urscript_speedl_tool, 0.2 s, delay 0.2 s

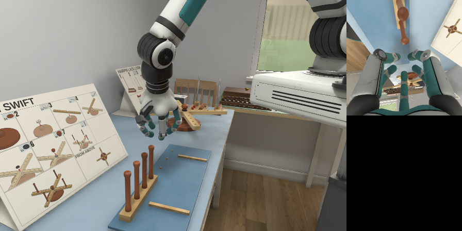R -32 256 655, 3 92 38, -25 -36 90, 40, tips 0 -28 146, 26 -9 146, 17 23 146, -17 23 147, -27 -8 146. Camera 428, 1 31 95, 100 -4 0

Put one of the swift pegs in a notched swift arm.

speedl(in_tool([0.043, -0.042, 0.009, 0.00, 0.00, 0.00]), a=5)
rq_move(191)
set_thumb([0.000, 0.000, 0.000])
set_index([0.000, 0.000, 0.000])
set_middle([0.000, 0.000, 0.000])
set_ring([0.000, 0.000, 0.000])
set_little([0.000, 0.000, 0.000])
